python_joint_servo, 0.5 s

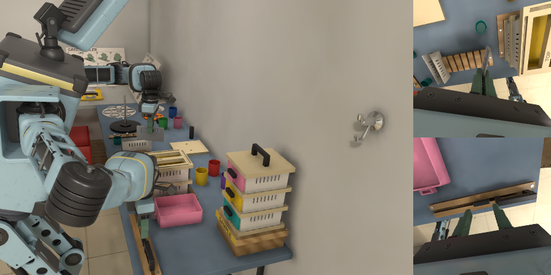R joints 106 80 -111 139 69 -74 62, 295 -329 69, 0 0 -100, 0 -100 0, 48. L joints 103 33 -78 116 87 -100 59, 411 110 197, -1 0 -100, -40 -92 0, 4. Torso joints 453. Base. Camera 144 -1156 738, 34 85 -40, 94 -35 6
right.servo_j([1.853, 1.392, -1.943, 2.423, 1.212, -1.290, 1.085])
right.gripper.move(0.048)
left.servo_j([1.791, 0.568, -1.363, 2.022, 1.523, -1.741, 1.026])
left.gripper.move(0.004)
torso.move(0.453)
base.move(0.000, 0.000, 0.000)

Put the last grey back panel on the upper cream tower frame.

left.servo_j([1.825, 0.412, -1.367, 1.849, 1.518, -1.754, 0.641])
left.gripper.move(0.000)
